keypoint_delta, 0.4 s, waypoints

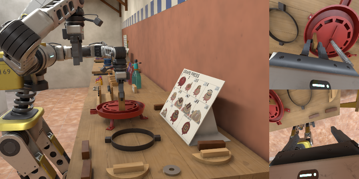R -208 73 845, 0 100 0, 14 0 -99, 110. L -76 278 1130, 0 100 -1, -15 1 99, 26. Base. Camera 445, -1 22 98, 100 3 0

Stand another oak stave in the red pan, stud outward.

R500500500 L496438508502499502498499501 B500500500
